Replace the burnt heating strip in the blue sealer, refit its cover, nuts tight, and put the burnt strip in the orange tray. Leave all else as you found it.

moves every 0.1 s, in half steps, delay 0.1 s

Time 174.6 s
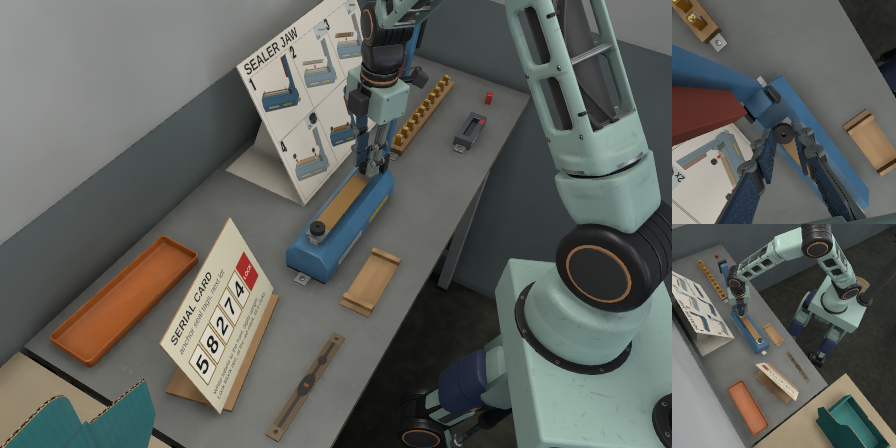C546 R529683463500600500553500415025e551553403

R501500498501610498500
R501500498501608498500e474508485
R501500498503610499500
R501498498502610501500
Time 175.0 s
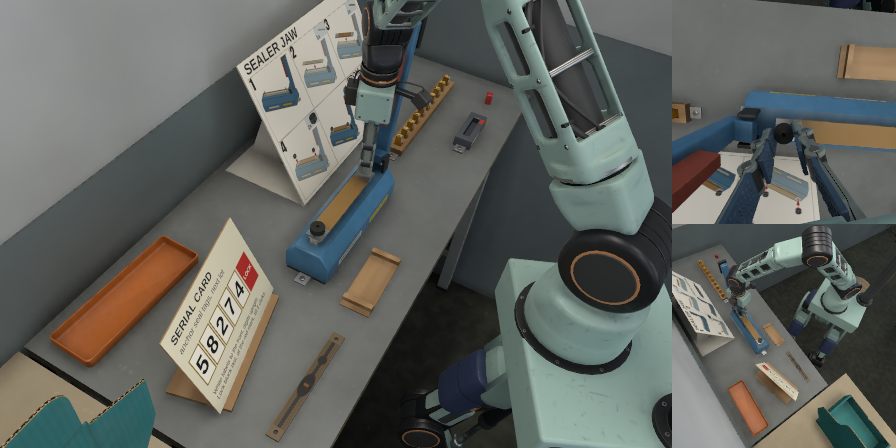C546 R529683463500600499474499403025e545555399

R501498498501602498500
R501498498501564498500
hold
hold
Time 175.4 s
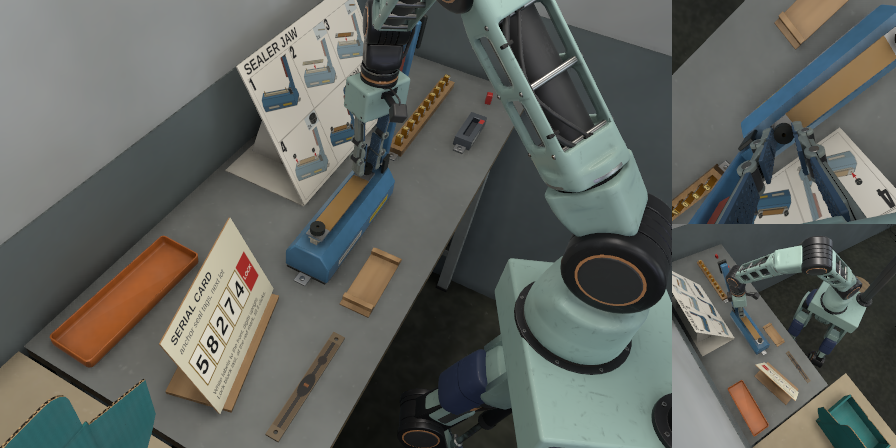C546 R529683463500600500418500443025e539558396

hold
R501498498500498500510
R501498498500490500509
R501500498501452498500
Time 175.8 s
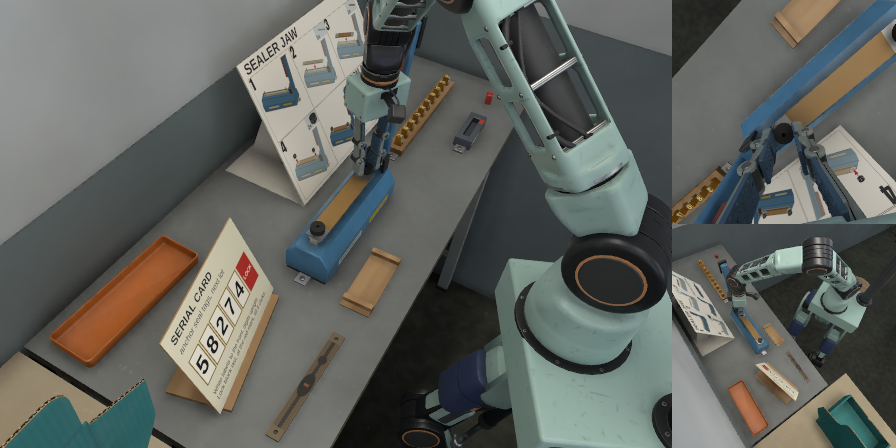C546 R529683463499600500417499444026e539558396

R500502500499412497500
R499500502498392499500
R499500502500390500500
R500500500500390500500
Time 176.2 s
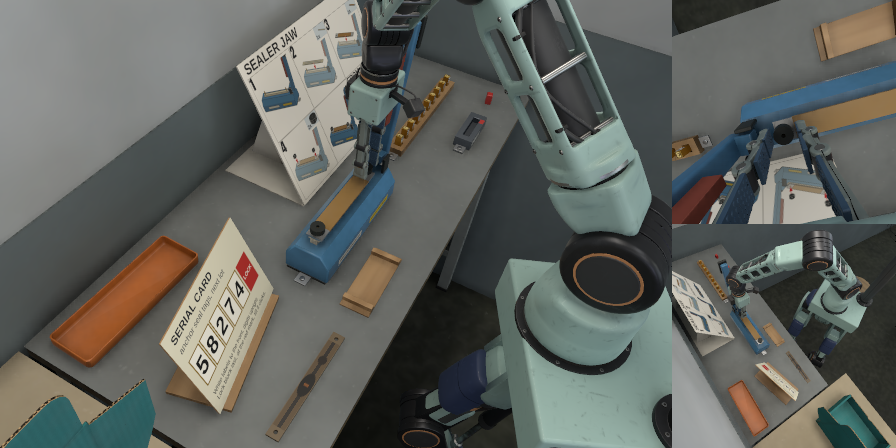C546 R529683463500600500460500408034e543556398

R500500500498390499500
R502500501498390499500
R500500500499392502500
R500500500499390502500
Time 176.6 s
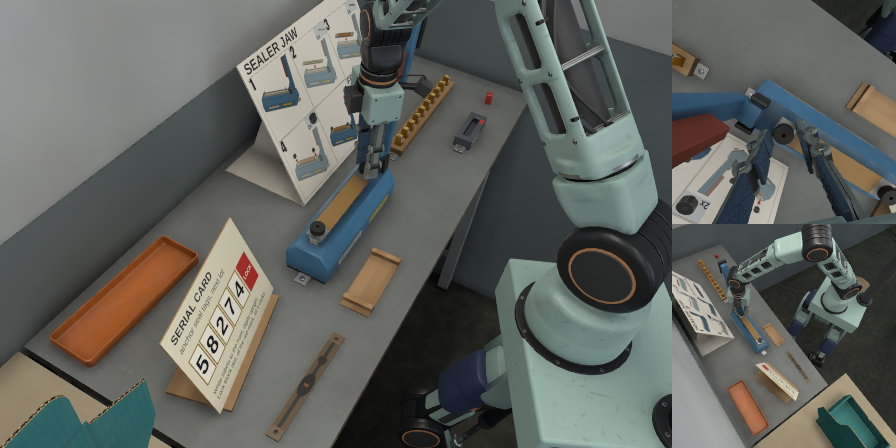C546 R529683463501600500541500409034e550554402

R500500500498392499500
R500500500498390499500e536496518
R500500500500392500500
R502500501500392500500
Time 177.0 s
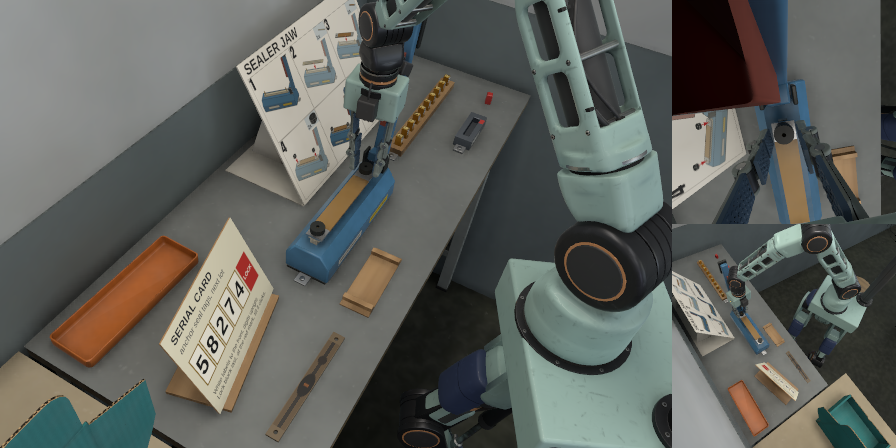C546 R529683463500600500596500470034e557553406

R498500499498390499500
R500500500498390499500
R500500500497390501500
R500500500499392502500
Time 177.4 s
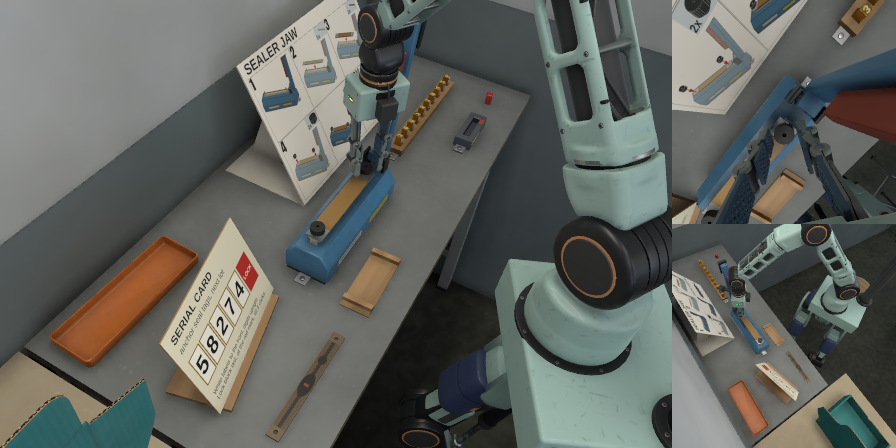C546 R529683463500600500586499551034e563552409

R500500500500392500500
R500500500500390500500e535504520
R500502500498390499500
R500502500498390499500
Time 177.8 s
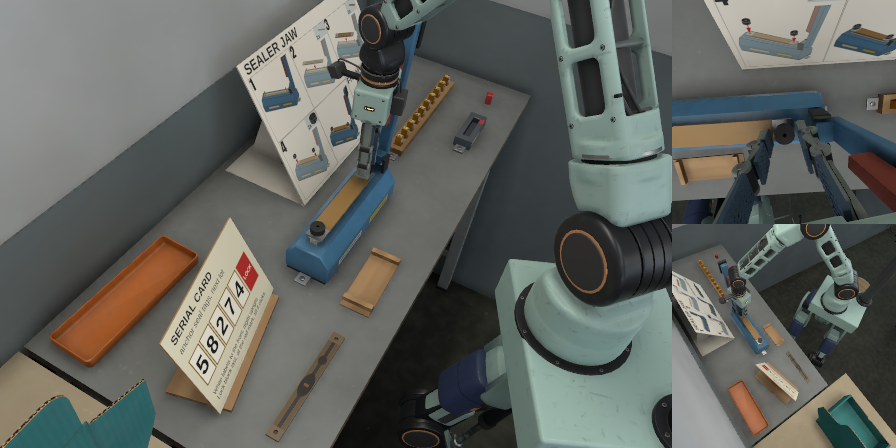C546 R529683463500600500520500598034e570553413

R498500499500398500484
R500500500500436500500
R501500498500488500500
R498500499500546500500
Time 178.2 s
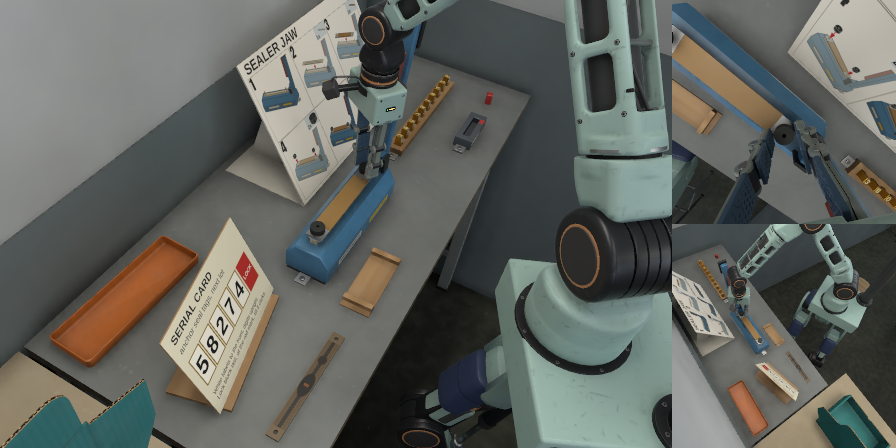C546 R530683463500600500453500588026e575554416

R500500500500590500500
R500500500502606501500
R500500500502610501490
R500500500502612501500e474496485
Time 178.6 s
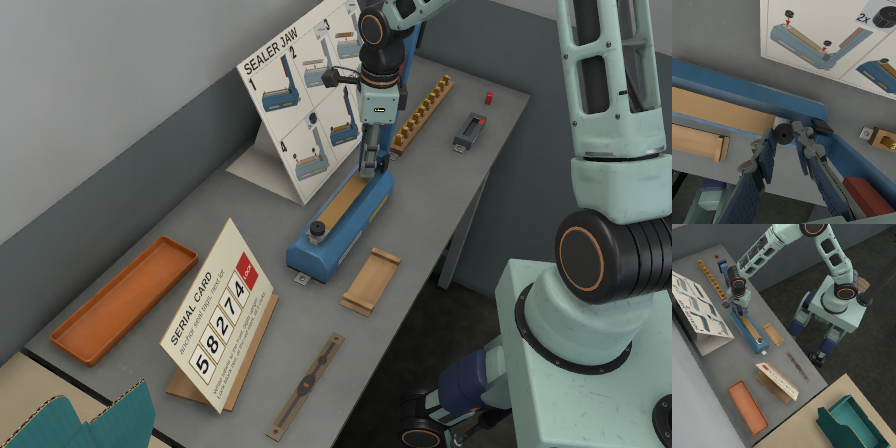C546 R530683463500600500505500600024e571553414

R500500500500612500500
R500500500500610500500
R500500500503610499500
R500500500503610499500
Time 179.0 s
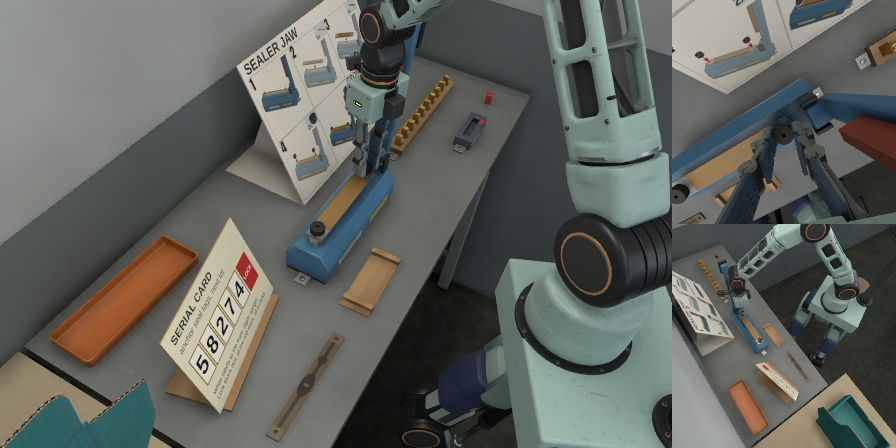C546 R529683463500600500578500562024e565553410

R500500500500612500500
R500500500500608500500
R500500500501608498500
R500500500501608498500
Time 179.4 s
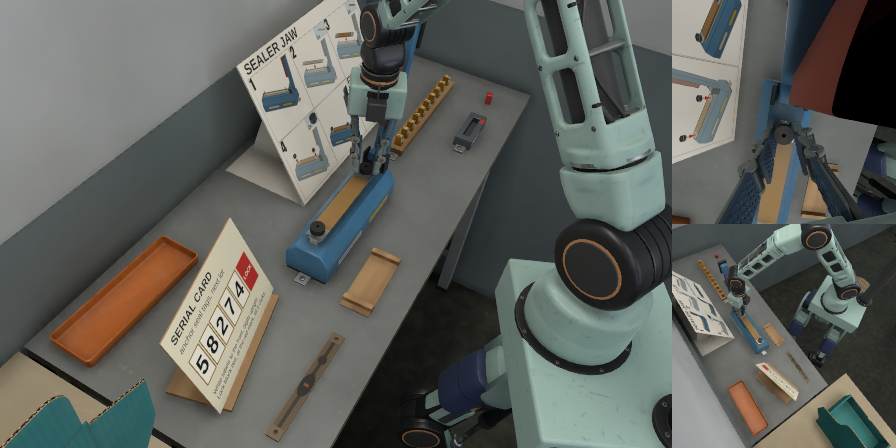C546 R529683463500600500599500483024e558553406

R500498500503610499500e474502485
R501498498503610499500
R501498498500608500500
R501498498500608500500
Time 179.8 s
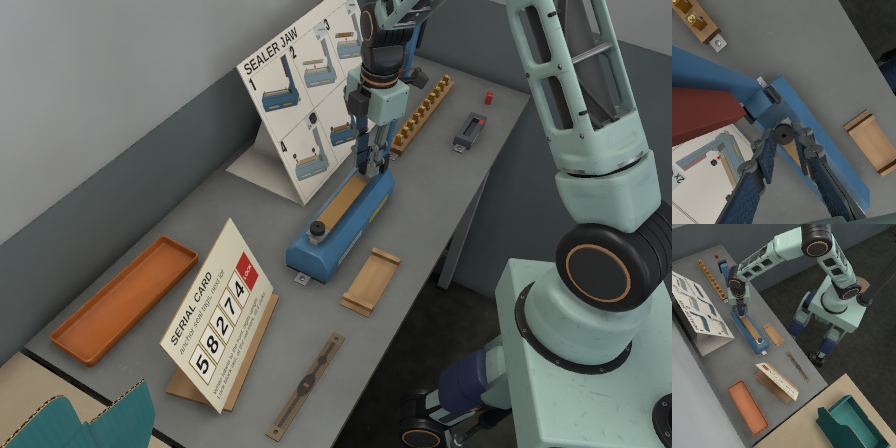C546 R529684463500600500553500415024e552553403

R501498498500610500500
R501498498501610498500
R501498498501610498500
R501498498503608499500
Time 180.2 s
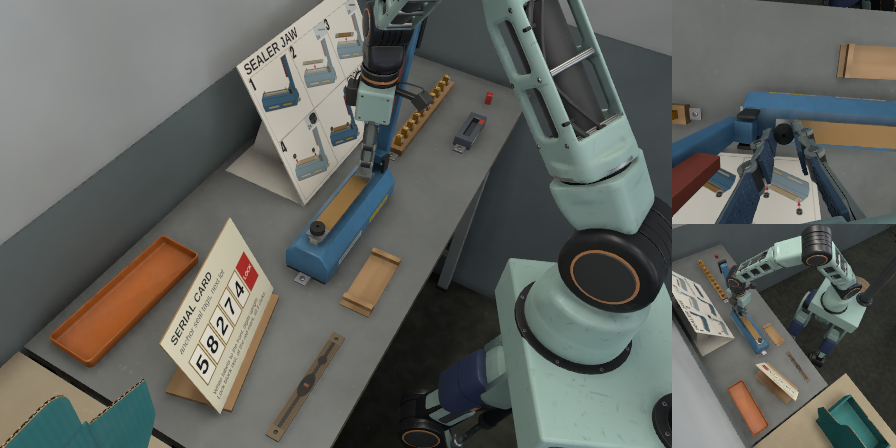C546 R529684463500600499473499404024e544556399

R501498498503600499500
R501498498501562498500
hold
hold
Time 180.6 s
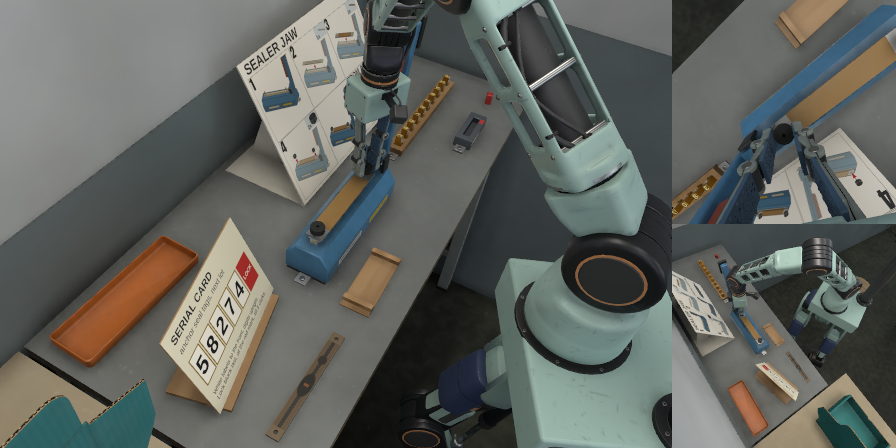C546 R529684463499600500418499443024e538558396

R501498498501500498500
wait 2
R501498498500498500510
R501498498500490500500
R501498498501452498500
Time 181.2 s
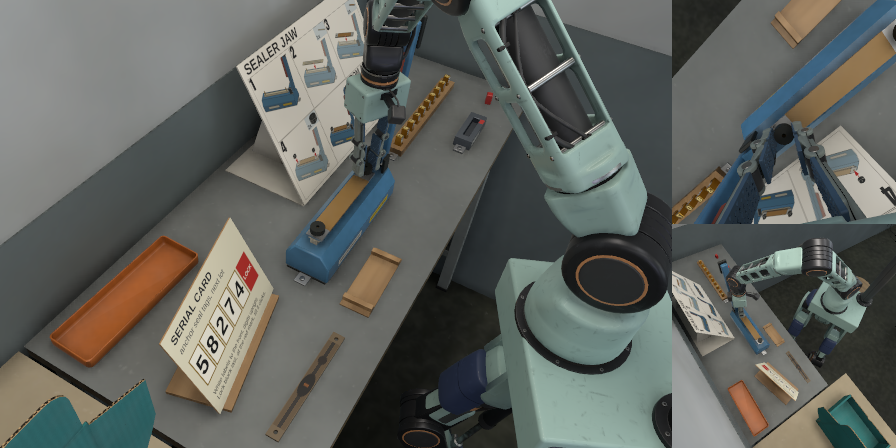C546 R529684463499600500417499444024e538558395

R501498498499412497500
R501498498498394499500e537486519
R501498498498388499500
R500498500500390500500
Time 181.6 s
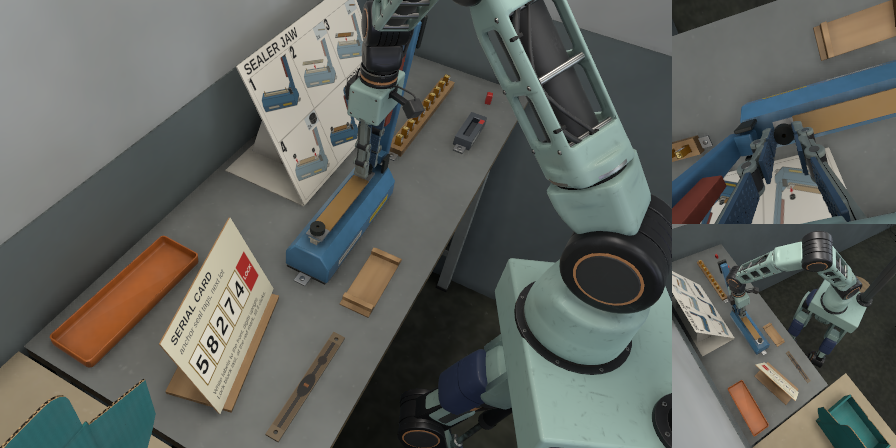C546 R529684463500600500460500409028e543556398

R499500502500390500500
R500500500498390499500
R499500502497392501500
R499500502499392502500
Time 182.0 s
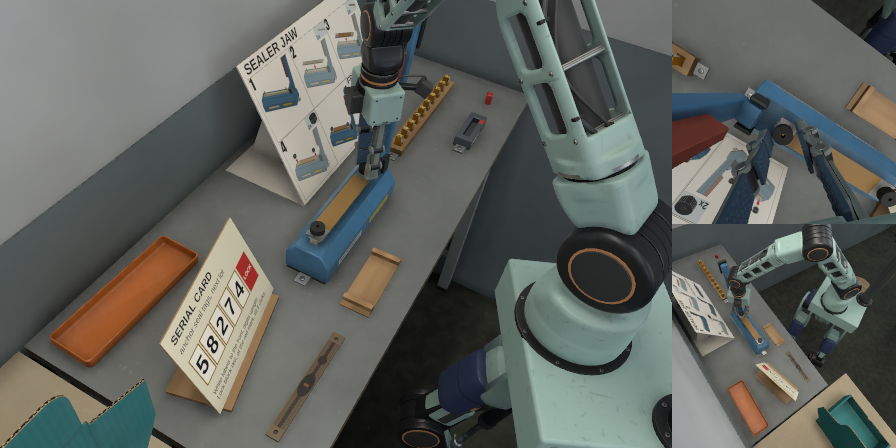C546 R530683463501600500542500409034e550554402

R502500501500392500500
R501500498500392500500
R498500499498390499500e536496521
R500500500498392499500
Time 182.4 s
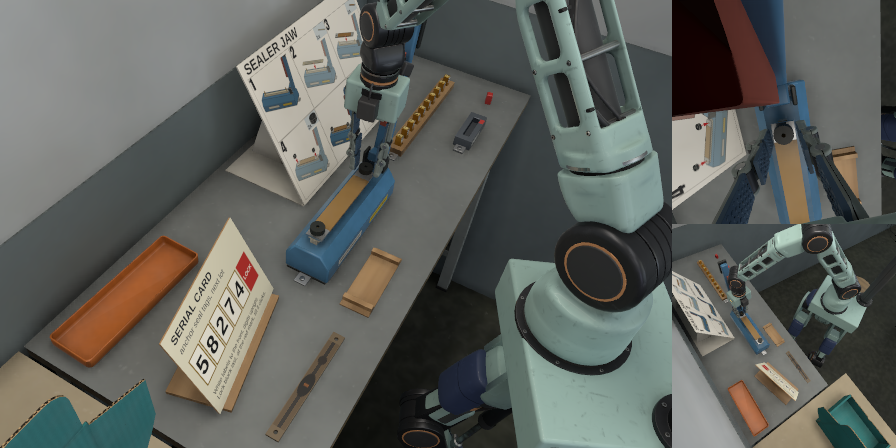C546 R529683463500600500595500470034e556553405

R501500503500390500500
R500500500499388502500
R500500500498392499500
R500500500498392499500
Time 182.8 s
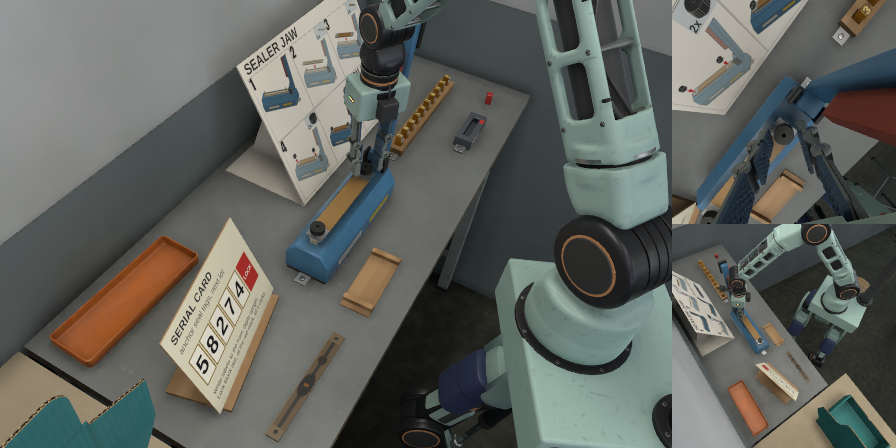C546 R529683463500600500586500551034e564552409

R498500499498390499500
R500500500500390500500
R500500500500390500500
R501500498498392499500
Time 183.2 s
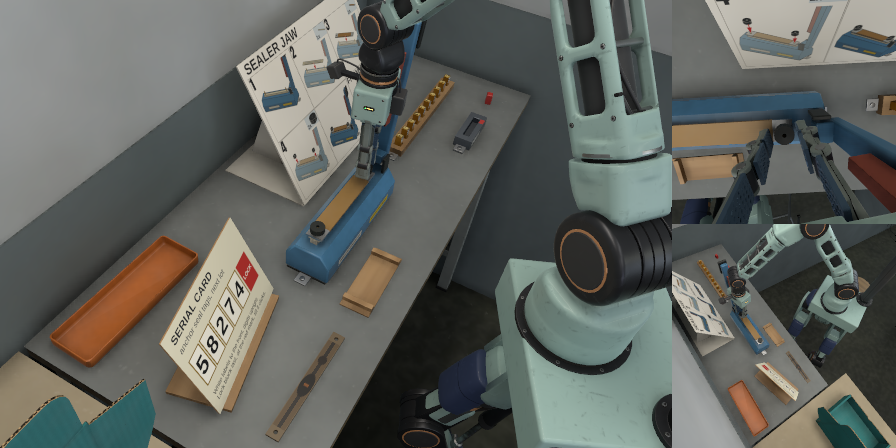C546 R529683463500600500519500598034e570553413

R501502498498396499484
R500502500499436502500
R500500500500486500500
R500498500500546500500
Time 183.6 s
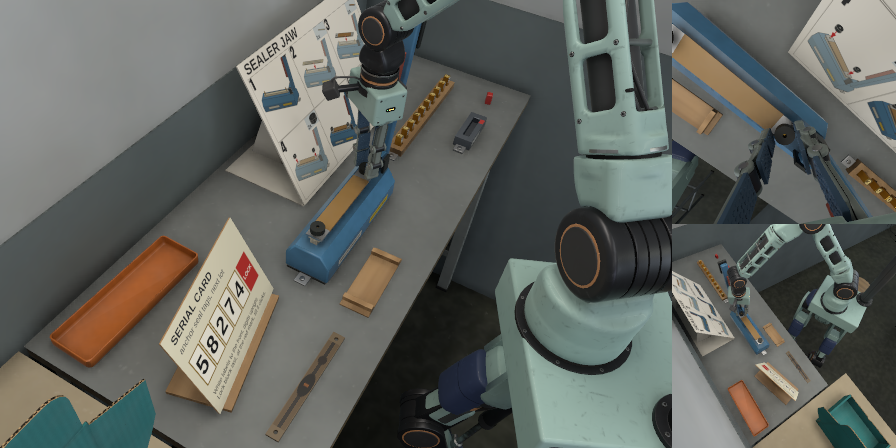C546 R529683463500600500453500588025e575554416

R500498500500590500500e481496489
R500498500500608500500
R501498498500610500490
R501498498502612501500
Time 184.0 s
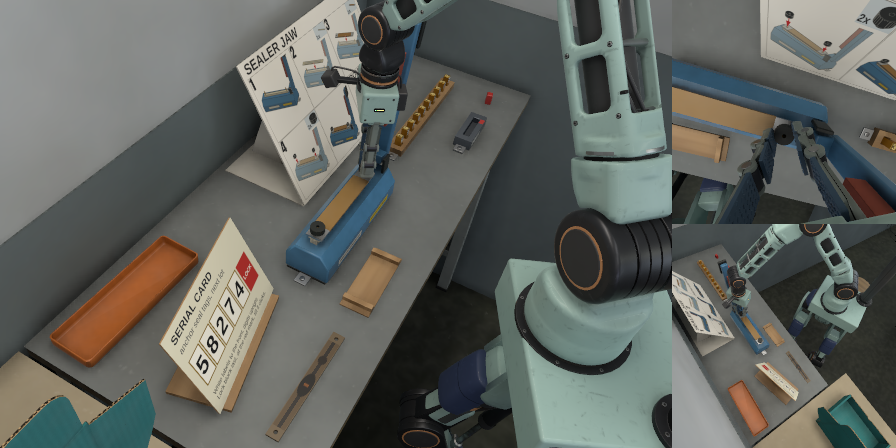C546 R529683463500600500505500600024e571553414

R501498498502610501500
R501498498501608498500
R501498498501608498500
R501498498500610500500
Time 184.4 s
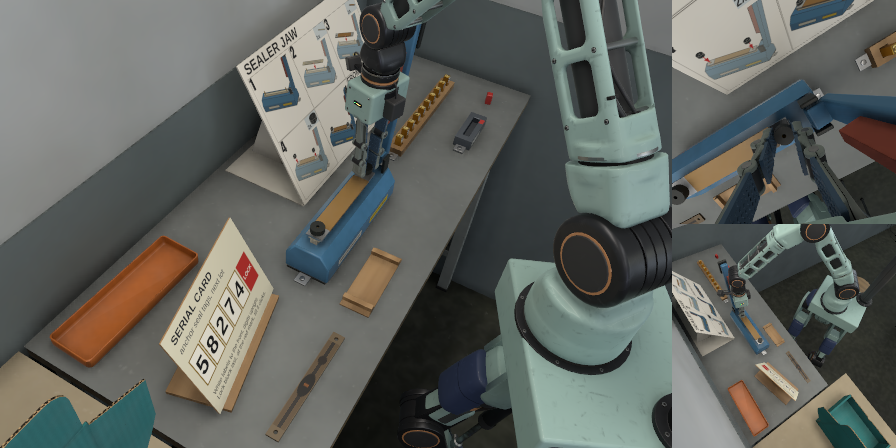C546 R529684463500600500578500563024e565552410

R501498498500610500500
R501498498501610498500
R501498498501608498500e474502485
R501498498500608500500
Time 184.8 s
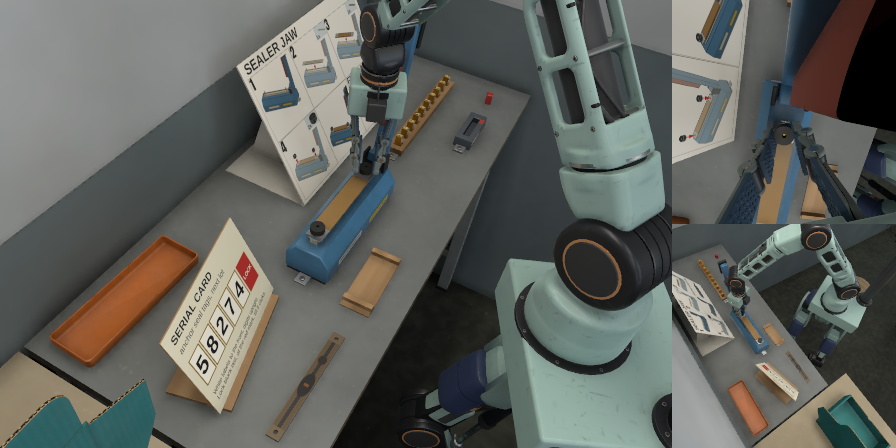C546 R529684463500600500599500483024e558553406

R501498498500610500500
R499498497501610498500
R499498497501610498500
R499498497503608499500
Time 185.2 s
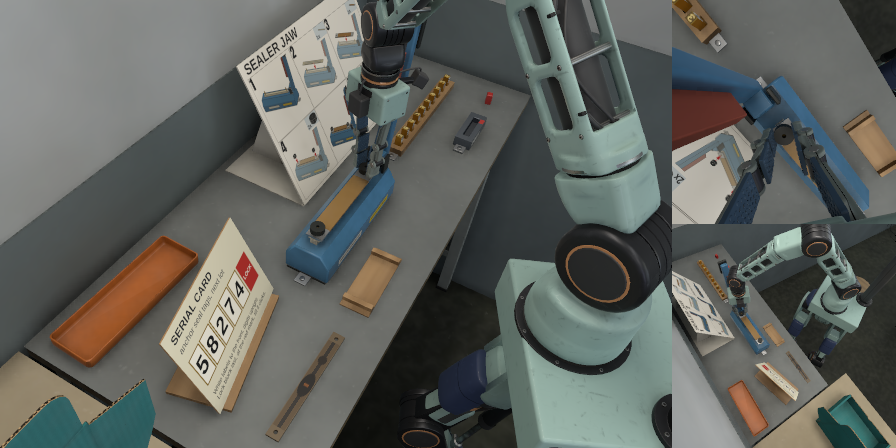C546 R530684463500600500553500415024e551554403

R501498498502610501500
R500498500502610501500
R498498499501610498500
R498498499501610498500
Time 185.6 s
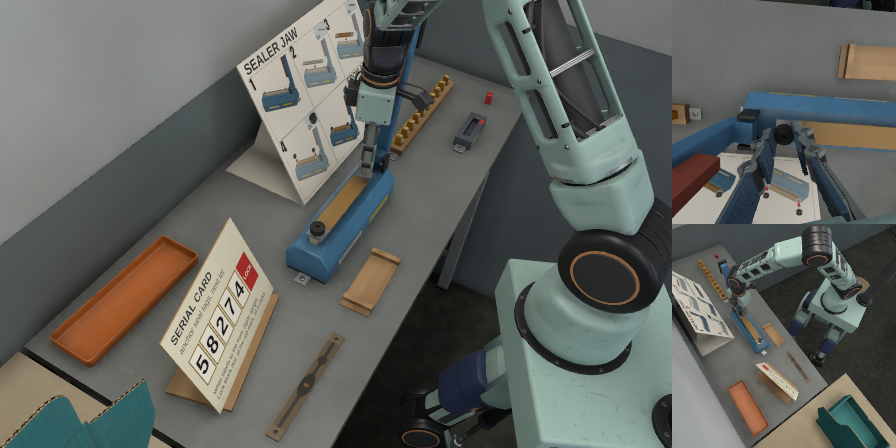C546 R530684463499600500473499404024e544556399

R500498500501600498500e472510484
R500496500503562499500
R500496500503522499500
hold
